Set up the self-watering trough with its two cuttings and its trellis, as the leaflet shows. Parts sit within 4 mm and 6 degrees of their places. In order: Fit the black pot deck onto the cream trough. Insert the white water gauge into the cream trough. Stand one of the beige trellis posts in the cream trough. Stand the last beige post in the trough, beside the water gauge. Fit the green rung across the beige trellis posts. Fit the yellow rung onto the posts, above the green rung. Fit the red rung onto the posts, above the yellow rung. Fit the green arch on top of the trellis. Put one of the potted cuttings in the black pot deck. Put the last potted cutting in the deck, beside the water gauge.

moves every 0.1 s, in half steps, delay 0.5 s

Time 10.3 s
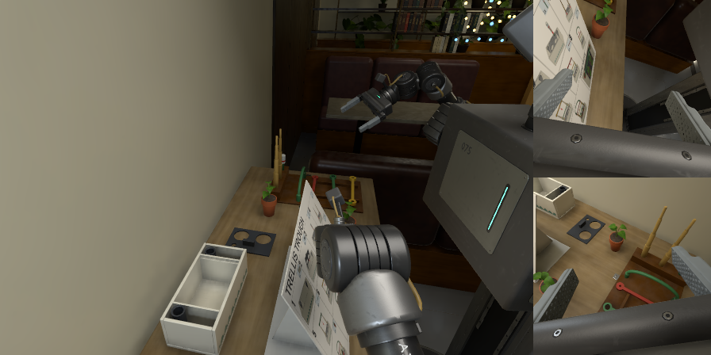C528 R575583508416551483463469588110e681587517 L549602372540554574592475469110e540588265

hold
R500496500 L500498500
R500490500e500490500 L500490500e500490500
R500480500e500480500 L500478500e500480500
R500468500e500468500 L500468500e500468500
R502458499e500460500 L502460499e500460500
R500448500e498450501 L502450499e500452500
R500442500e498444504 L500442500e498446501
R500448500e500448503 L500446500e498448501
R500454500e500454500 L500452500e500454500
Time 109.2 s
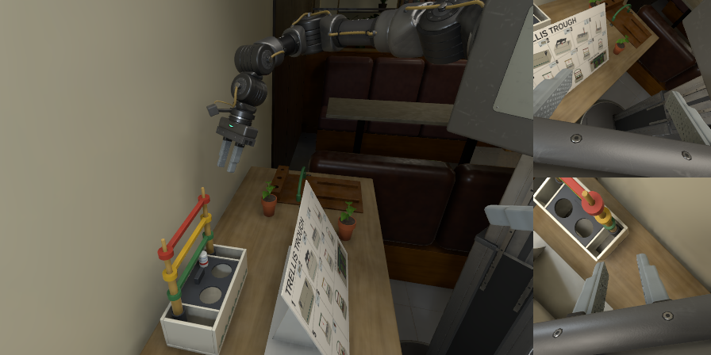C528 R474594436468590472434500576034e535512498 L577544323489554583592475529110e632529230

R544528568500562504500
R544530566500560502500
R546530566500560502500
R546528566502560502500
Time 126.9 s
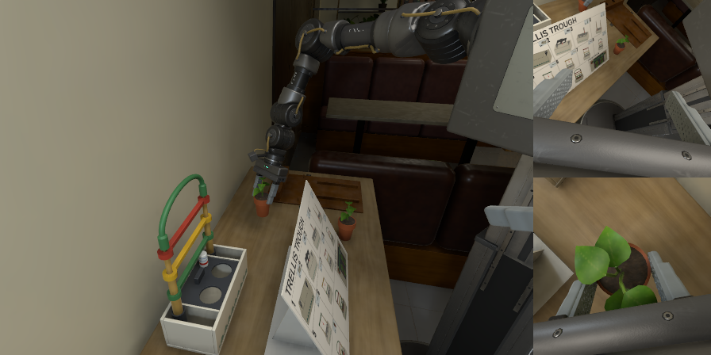C528 R496638462472592474431500572059e538518500 L577544323489554583592475529110e632529230

R466480378500556500500e422556384
R464484378500556500500
R462490378500554500500
R460496380502552500500
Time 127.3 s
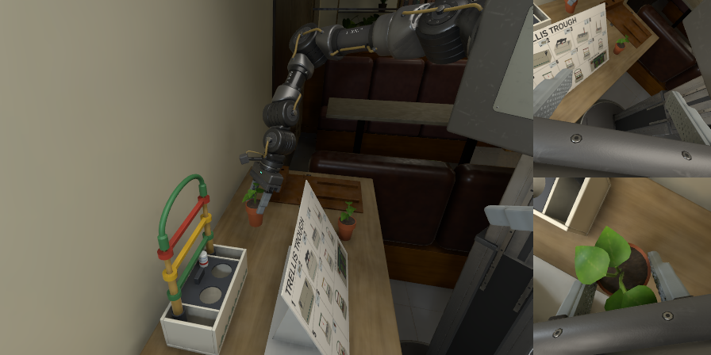C528 R491630439465592483457500590059e533523494 L577544323489554583592475529110e632529230

R456502382502548500500
R454506382500544500500e459514330
R450512390500538500500e471502338
R450516400500532500500e488504352
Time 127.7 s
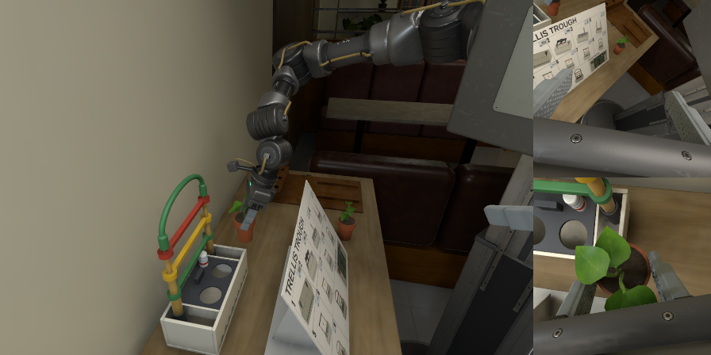C528 R484626415461592497493501600059e519534474 L577544323489554583592475529110e632529230

R462522428500526500500e502512386
R474524452500518500500
R486518480500510500500
hold
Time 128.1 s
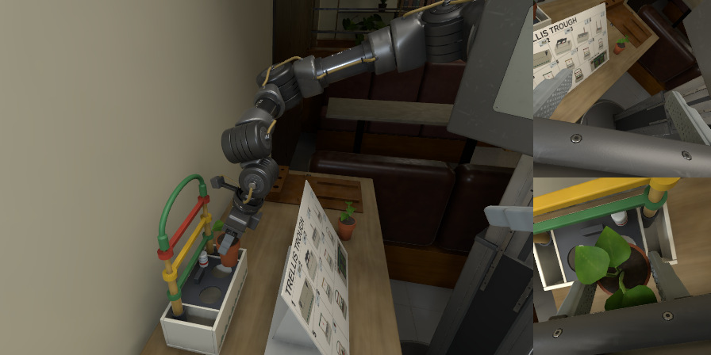C528 R475626392462592509525501597059e508541442 L577544323489554583592475529110e632529230

hold
hold
hold
hold
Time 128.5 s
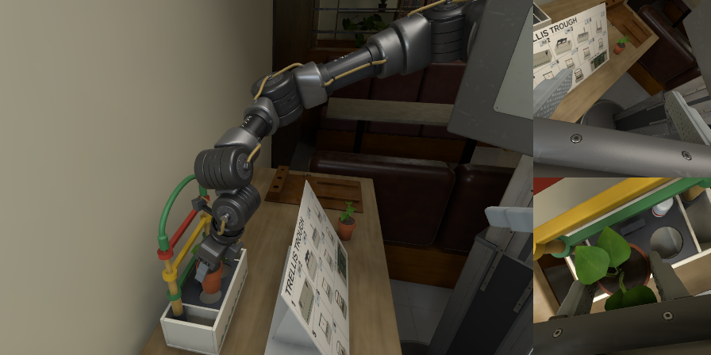C528 R466630376464592517543500590059e508542417 L577544322489554583592475529110e632529230

hold
hold
R502500500
hold
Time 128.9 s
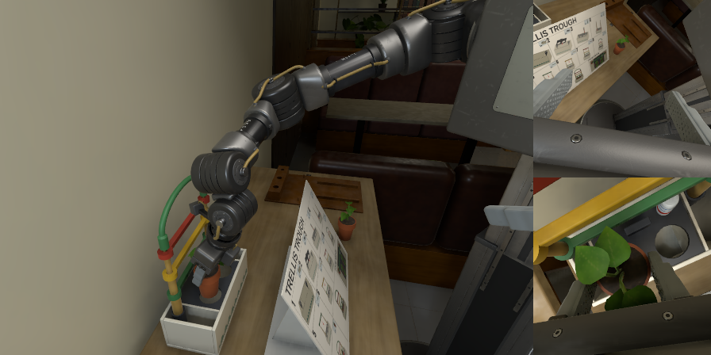C528 R466630376465592517544500590059e508542417 L577544323489554583592475529110e632529230

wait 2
R502500500500500496500
R502504502500500494500
R500516502
R500528502
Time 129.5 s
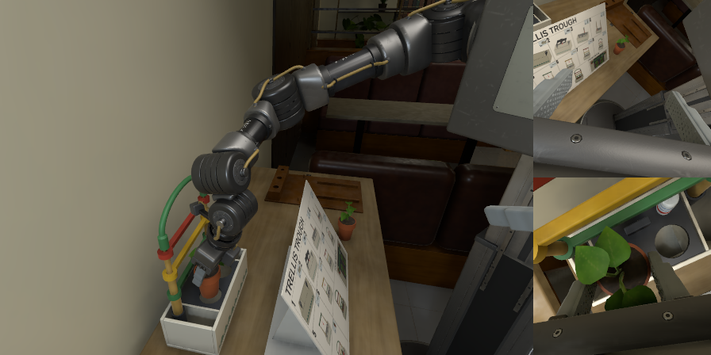C528 R466631375465592517544500590059e508542417 L577544323489554583592475529110e632529230

R500542500
R500548500
R500550500
R502546500
R500536500
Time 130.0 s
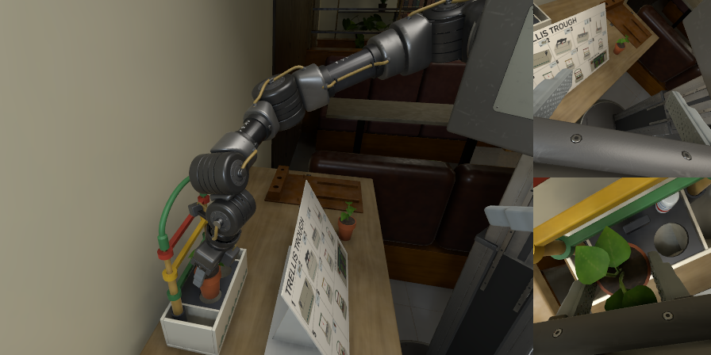C528 R466633376467593517544499590059e508544416 L577544323489554583592475529110e632529230

R502526500
R502514500
hold
hold
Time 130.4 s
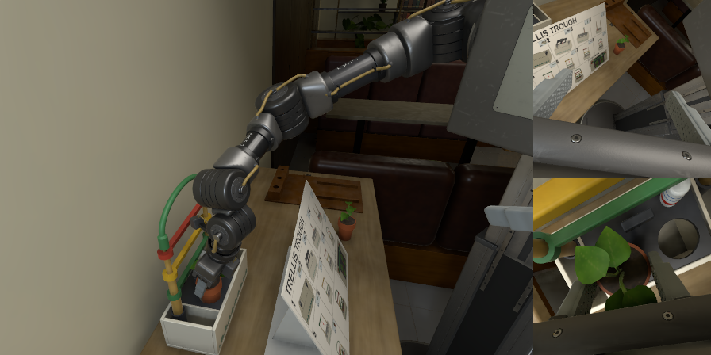C528 R466641376467593517544499590059e510547414 L577544323489554583592475529110e632529230

hold
R500500500500500500510
hold
hold
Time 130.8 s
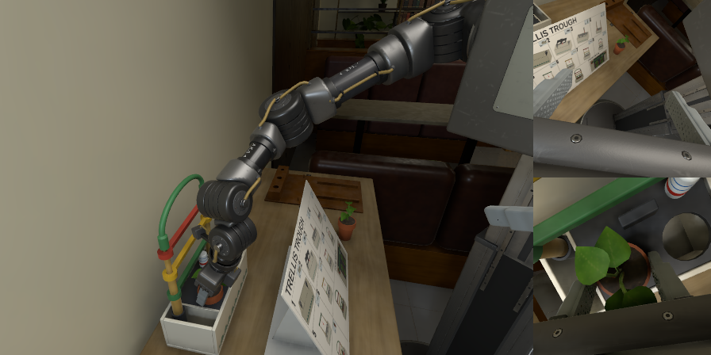C528 R466647376467593517544499590059e512550412 L577544323489554583592475529110e632529230

hold
hold
hold
hold
hold
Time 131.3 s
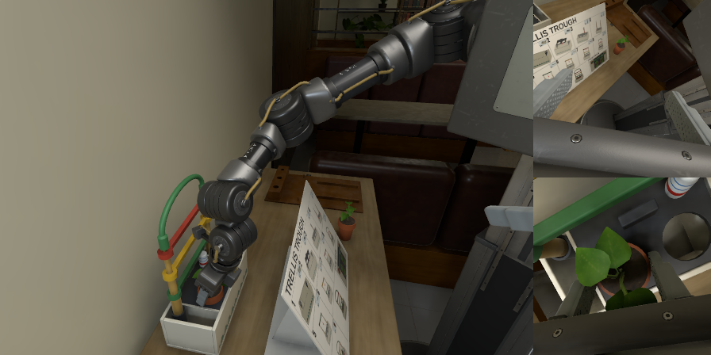C528 R466647376467593517544499590069e512550412 L577544323489554583592475529110e632529230

R504488498
R512466494
R518444492500498500500
R524434490500494500500
R528424500502486500500
R532410510502474500500e474446552
R534400532500462500500e466416576
